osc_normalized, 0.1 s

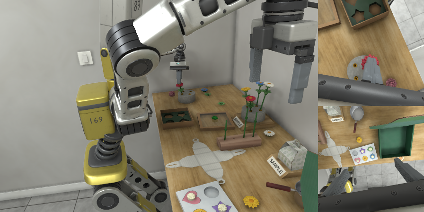R 322 -462 1243, 0 0 -100, 0 -100 0, 110. L 390 449 940, -17 -32 -93, -73 68 -10, 0. Base. Camera 27 -832 1418, 16 89 -43, 97 -21 -9

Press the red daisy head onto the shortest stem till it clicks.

[0.000, 0.000, 0.000, 0.000, 0.000, 0.000, -1.00, 0.003, -0.088, 0.060, 0.015, -0.007, 0.000, 0.60, 0.000, 0.000, 0.000]
